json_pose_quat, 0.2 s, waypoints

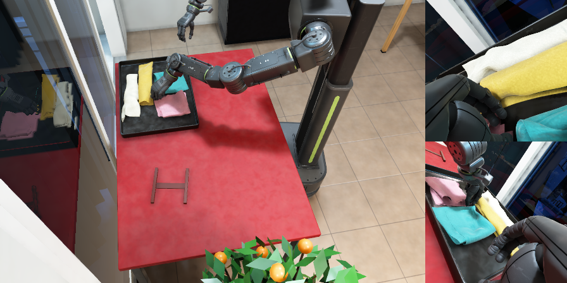R 571 -192 117, 1 27 -96, 67 72 21, 30, tips 12 18 104, 20 61 105, 5 61 105, -9 34 56, -18 33 50. L 678 100 18, 10 -6 -99, -80 -59 -5, 16, tips 12 -24 104, 20 -53 105, 5 -53 105, -9 -34 55, -18 -33 50. Base. Camera 397 1180 1161, 2 -59 -81, -100 -4 1
{"right": {"position": [0.571, -0.192, 0.117], "rotation": [0.045, -0.355, -0.925, -0.128], "gripper": 0.030, "thumb": [0.012, 0.018, 0.104], "index": [0.020, 0.061, 0.105], "middle": [0.005, 0.061, 0.105], "ring": [-0.009, 0.034, 0.056], "little": [-0.018, 0.033, 0.050]}, "left": {"position": [0.678, 0.100, 0.018], "rotation": [0.002, 0.891, -0.451, 0.057], "gripper": 0.016, "thumb": [0.012, -0.024, 0.104], "index": [0.020, -0.053, 0.105], "middle": [0.005, -0.053, 0.105], "ring": [-0.009, -0.034, 0.055], "little": [-0.018, -0.033, 0.050]}, "base": [0.000, 0.000, 0.000]}

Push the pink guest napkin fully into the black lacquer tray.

{"right": {"gripper": 0.029, "thumb": [0.013, 0.018, 0.104], "little": [-0.017, 0.033, 0.050]}, "left": {"position": [0.679, 0.101, 0.018], "rotation": [0.001, 0.891, -0.451, 0.057], "gripper": 0.008, "thumb": [0.013, -0.031, 0.102], "index": [0.020, -0.050, 0.104], "middle": [0.005, -0.049, 0.104], "ring": [-0.009, -0.034, 0.054], "little": [-0.018, -0.033, 0.049]}}
